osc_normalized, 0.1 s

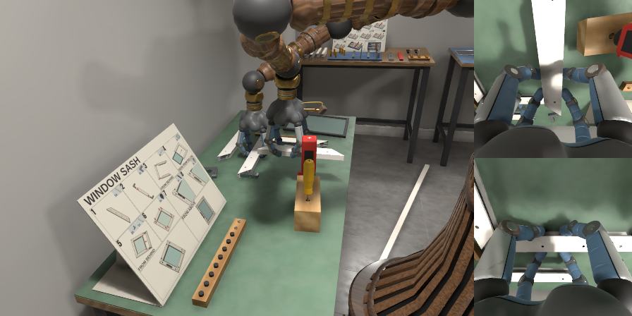R 707 68 16, 0 0 -100, 52 85 0, 52, tips 0 -36 177, 34 -3 177, -2 36 177, -35 3 177. L 517 198 123, 0 0 -100, -85 52 0, 50, tips 0 35 178, 35 -4 178, 3 -34 178, -34 3 177. Base. Camera 83 1179 653, 48 -75 -46, -85 -52 -6

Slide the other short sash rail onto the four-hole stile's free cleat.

[0.000, 0.000, 0.000, 0.000, 0.000, 0.000, 0.63, 0.000, 0.000, 0.000, 0.000, 0.000, 0.000, 0.000, 0.000, 0.000, 0.000, 0.000, 0.000, -0.002, 0.001, -0.144, 0.000, 0.000, 0.000, 0.65, 0.000, 0.000, 0.000, 0.000, 0.000, 0.000, 0.000, 0.000, 0.000, 0.000, 0.000, 0.000, 0.000, 0.000, 0.000]
